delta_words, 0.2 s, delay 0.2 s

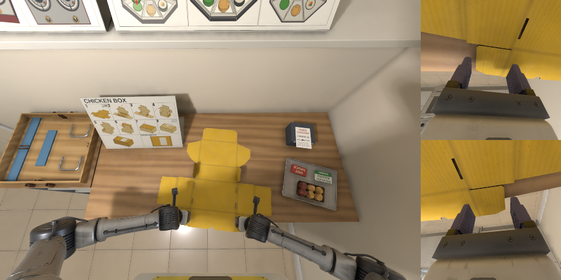R 160 845 -75, -6 100 1, 99 6 -10, 70. L -138 845 -45, 7 100 0, 99 -7 -10, 70. Base. Head 0 69. Camera 885, 0 93 36, 100 0 0

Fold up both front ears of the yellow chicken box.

R left 8 down 28 L right 6 down 28 B500500500
